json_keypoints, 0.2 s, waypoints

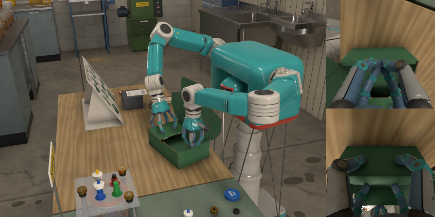R 452 -11 68, -7 36 -93, -82 52 26, 73, tips 0 -45 123, 44 0 123, 0 42 123, -41 0 123. L 415 195 92, 2 1 -100, 58 81 2, 5, tips 0 9 123, 9 0 123, 0 -9 123, -9 0 124. Base. Camera 911 1197 777, -32 -85 -43, -93 37 -3
{"right": {"points": [460.1, -54.1, 179.6, 489.9, -34.7, 56.0, 414.1, 13.2, 80.1], "thumb": [0.0, -44.5, 123.2], "index": [43.7, 0.0, 123.0], "middle": [0.0, 41.7, 123.1], "ring": [-41.4, 0.0, 123.0]}, "left": {"points": [413.6, 194.0, 212.4, 422.8, 205.6, 92.7, 408.0, 185.0, 92.2], "thumb": [0.0, 9.3, 123.1], "index": [9.3, 0.0, 123.1], "middle": [0.0, -9.4, 122.8], "ring": [-9.4, 0.0, 123.7]}, "base": [0.0, 0.0, 0.000]}

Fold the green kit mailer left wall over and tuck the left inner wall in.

{"right": {"points": [458.4, -46.6, 173.6, 484.2, -31.2, 50.7, 418.5, 11.3, 68.4], "thumb": [0.0, -37.0, 122.1], "index": [33.3, 0.0, 122.0], "middle": [0.5, 36.7, 122.2], "ring": [-37.3, 0.0, 122.1]}, "left": {"points": [412.8, 193.4, 202.0, 420.5, 203.5, 82.1, 406.2, 183.7, 81.9], "thumb": [0.0, 9.7, 122.7], "index": [23.1, 0.0, 129.2], "middle": [0.0, -9.2, 122.5], "ring": [-9.4, 0.0, 123.1]}, "base": [0.0, 0.0, 0.001]}
